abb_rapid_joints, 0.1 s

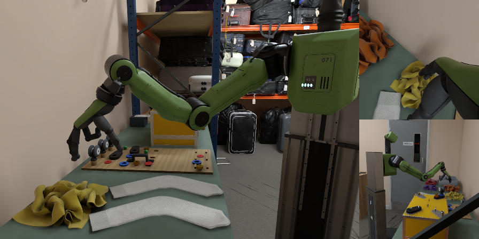R joints 51 22 73 -103 29, 636 -382 190, -14 11 -98, 70 -69 -17, 96, tips 16 -12 123, 24 106 124, 6 107 125, -10 40 66. Torso joints 710. Base. Camera 896 153 391, -72 -66 -20, -68 74 0
MoveAbsJ [51.4,22.3,72.8,-102.8,29.1], vmax, fine, tool0;
g_MoveTo 96.0;
Set_thumb [15.7,-12.3,122.9];
Set_index [23.6,106.3,124.1];
Set_middle [6.0,106.5,125.1];
Set_ring [-9.9,40.3,65.6];
Set_torso [709.8];
Set_base [0.0,0.0,0.0];

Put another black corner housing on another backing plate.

MoveAbsJ [50.4,25.6,70.8,-102.9,36.2], vmax, fine, tool0;
Set_thumb [15.6,-12.4,122.9];
Set_index [24.0,106.1,124.3];
Set_middle [6.0,106.9,125.1];
Set_ring [-9.9,40.7,65.1];
